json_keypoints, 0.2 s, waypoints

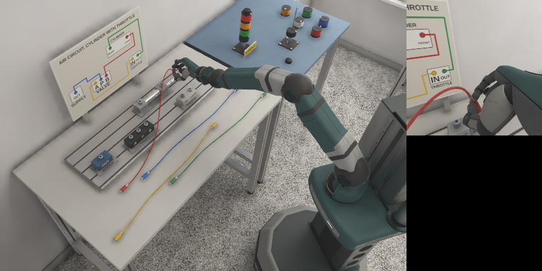R 516 -663 984, 75 -29 -59, -17 -95 24, 2, tips 18 34 106, 19 57 107, 6 45 62. Base. Camera 748 518 2095, -18 -59 -79, -96 29 0
{"arm": {"points": [425.4, -628.4, 1055.3, 517.7, -652.0, 981.5, 513.9, -673.3, 987.0], "thumb": [17.5, 34.0, 106.1], "index": [19.5, 57.3, 107.5], "middle": [6.4, 45.2, 62.5]}, "base": [0.0, 0.0, 0.000]}

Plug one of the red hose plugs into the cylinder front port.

{"arm": {"points": [461.5, -649.9, 1013.1, 571.8, -675.2, 971.9, 566.2, -694.4, 973.4], "thumb": [18.8, 43.7, 100.3], "index": [20.6, 47.4, 102.3], "middle": [6.4, 45.0, 63.1]}, "base": [0.2, 0.0, -0.001]}
